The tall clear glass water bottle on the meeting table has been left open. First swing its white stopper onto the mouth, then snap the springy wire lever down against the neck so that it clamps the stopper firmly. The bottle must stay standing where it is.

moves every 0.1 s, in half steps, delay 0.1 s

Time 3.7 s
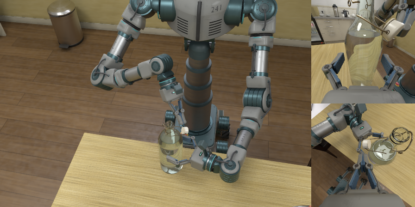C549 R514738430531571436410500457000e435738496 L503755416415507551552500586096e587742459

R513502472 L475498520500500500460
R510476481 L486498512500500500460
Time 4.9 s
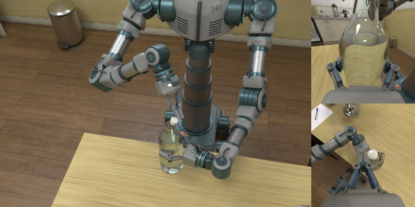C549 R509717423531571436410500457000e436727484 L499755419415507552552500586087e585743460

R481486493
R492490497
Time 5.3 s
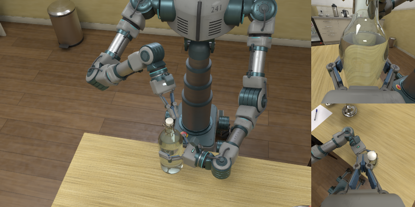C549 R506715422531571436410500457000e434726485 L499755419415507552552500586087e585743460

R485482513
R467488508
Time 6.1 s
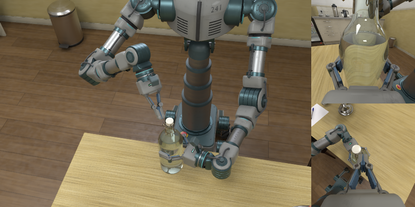C549 R495715422531571436410500457000e426725492 L499755419415507552552500586087e585743460

R503496500
hold
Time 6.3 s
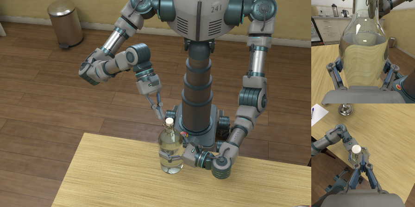C549 R495715422531571436410500457000e426725492 L499755419415507552552500586087e585743460

hold
R504498502
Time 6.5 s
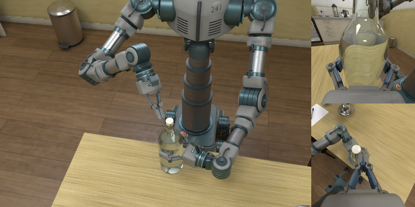C549 R495715422531571436410500457000e426725492 L499755419415507552552500586087e585743460

R506498500
hold
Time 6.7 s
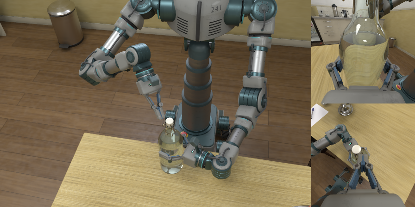C549 R495715422531571436410500457000e426725492 L499755419415507552552500586087e585743460

hold
hold
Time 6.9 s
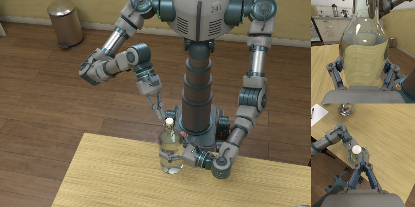C549 R495715422531571436410500457000e426725492 L499755419415507552552500586087e585743460

hold
R503512500
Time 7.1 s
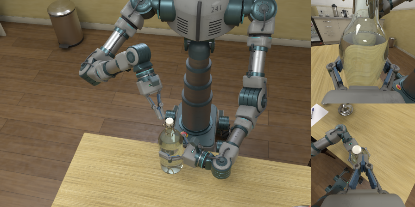C549 R495715422531571436410500457000e426725492 L499755419415507552552500586087e585743460

R503526497
R500528497
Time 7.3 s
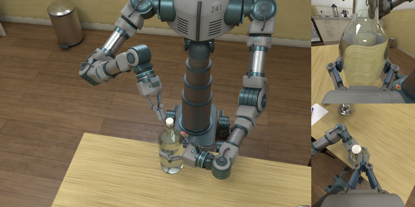C549 R495718422531571436410500457000e426727493 L499755419415507552552500586087e585743460

R499524496
R496516490
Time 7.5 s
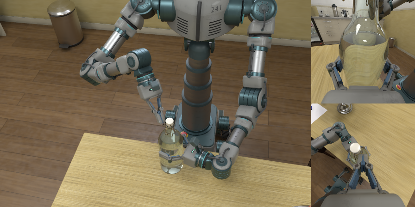C549 R495721421530571436410500457000e426728495 L499755419415507552552500586087e585743460

R497512481500500500500
R499510474 L500498503499500498500
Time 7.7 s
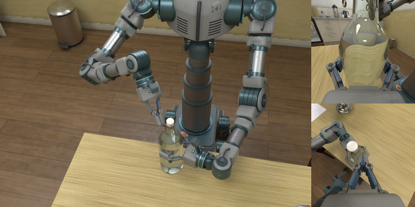C549 R494722419530571436410500457000e426728495 L499755418414507551551500586087e585743460

R502510475
R504510483
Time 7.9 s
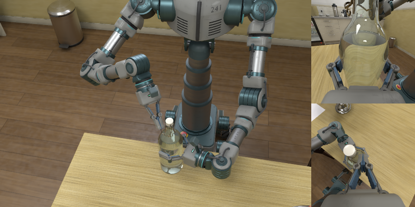C549 R494724416531571436410500457000e427729495 L499755419415507551551500586087e585743460

R508510491
R506506498
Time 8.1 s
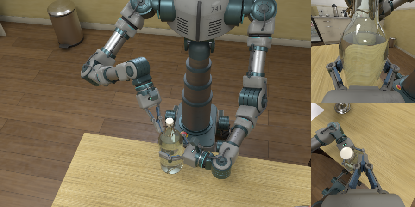C549 R494725415531571436410500457000e427729494 L499755419415507551552500586087e585743460

R501500502
R494488508
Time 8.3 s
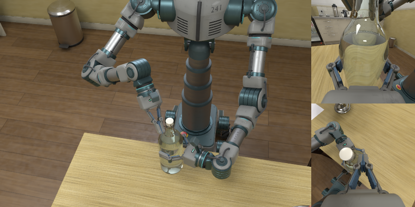C549 R494726415531571436410500457000e427729495 L499755419415507551552500586087e585743460

R485476516
R470464529
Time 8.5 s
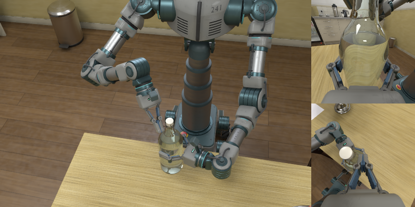C549 R493724416531571436410500457000e426728495 L499755419415507551552500586087e585743460

R462458539
R466462540
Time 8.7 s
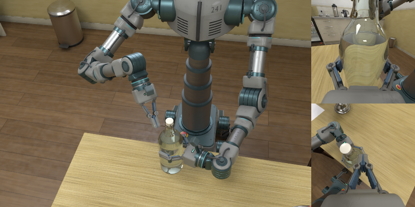C549 R488720420531570436410500457000e422726498 L499755419415507551552500586087e585743460

R475472532
R487484519
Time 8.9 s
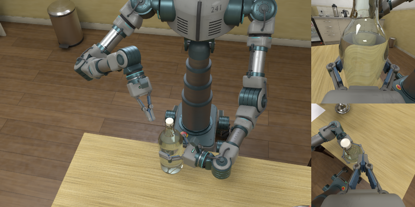C549 R485717424531570436410500457000e419724500 L499755419415507551552500586087e585743460

R498492507
hold
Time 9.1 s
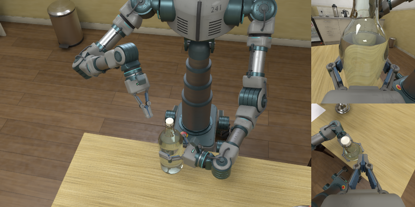C549 R485716425531570436410500457000e418724501 L499755419415507551552500586087e585743460

hold
R500478506500500500519 L503498503500500500510
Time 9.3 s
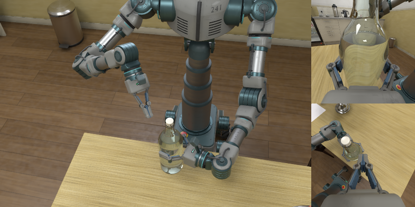C549 R485716425531571436410500457000e418724501 L499755419415507551552500586087e585743460

R497456508500500500540
R497436508500500500540
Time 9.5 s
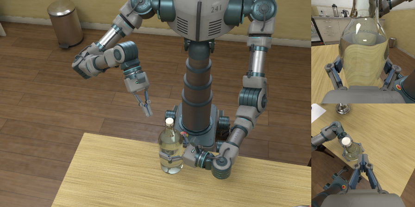C549 R484712425531571436410500457011e418722499 L499756419415507551552500586096e585743460

R497424508500500500540
R497422508500500500540
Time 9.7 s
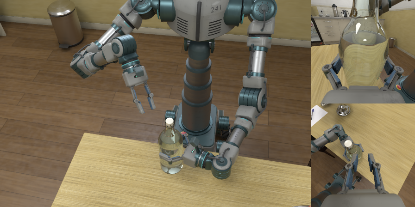C549 R483704426531570436410500457049e418718496 L499756419415507551552500586096e585743460

R498428507500500500540 L506496500
R500442506500500500532 L517494493
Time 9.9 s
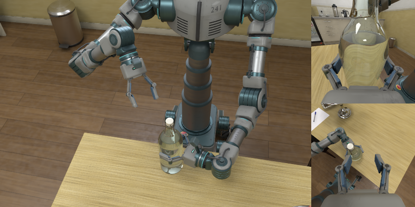C549 R483697427531570436410500457083e418713493 L499756419415507552552500586096e585743460

R501458504 L535492482
R503478503 L557492468
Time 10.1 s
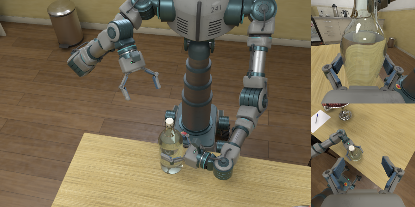C549 R482692427531571436410500457096e418710491 L502755417415507551552500586096e586742459

R504490502 L579492457
L593490448
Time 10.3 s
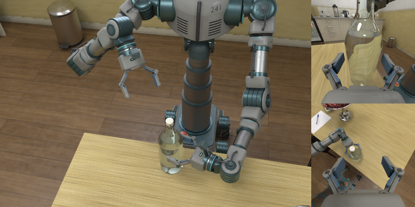C549 R483691427531571436410500457096e418710490 L510755412415507551552500586096e589740457

L593488448
L579488457
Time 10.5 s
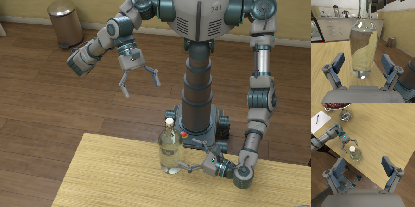C549 R483691427531571436410500457096e418710490 L520754406414507551551500586096e592735453

L561490470
L535494485
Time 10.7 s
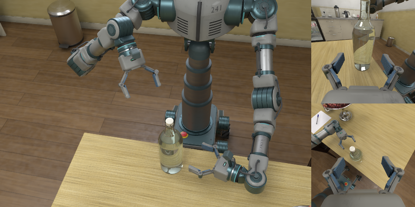C549 R483692427531571436410500457096e418710490 L527753402414506551551500586096e594731450

hold
L501496504
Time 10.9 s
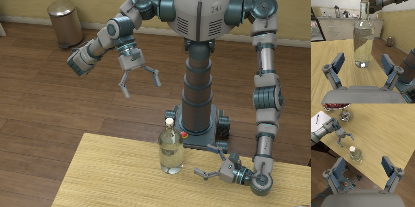C549 R483692427531571436410500457096e418710490 L529753401415507551552500586096e594730449

hold
hold
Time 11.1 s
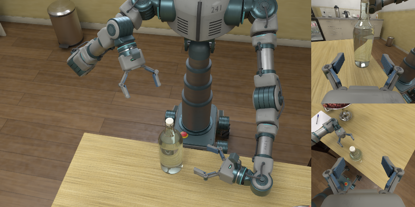C549 R483692427531571436410500457096e418710490 L529753401415507552552500586096e594730449

hold
hold
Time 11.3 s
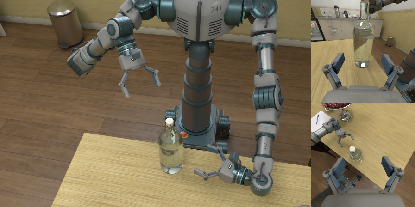C549 R483692427531571436410500457096e418710490 L529753401415507552552500586096e594730449

hold
hold
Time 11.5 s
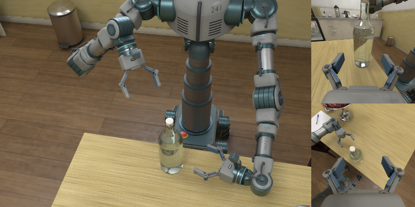C549 R483692427531571436410500457096e418710490 L529753401415507552552500586096e594730449

hold
hold
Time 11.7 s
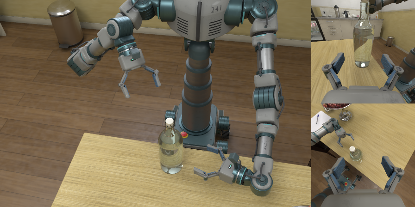C549 R483692427531571436410500457096e418710490 L529753401415507552552500586096e594730449

done
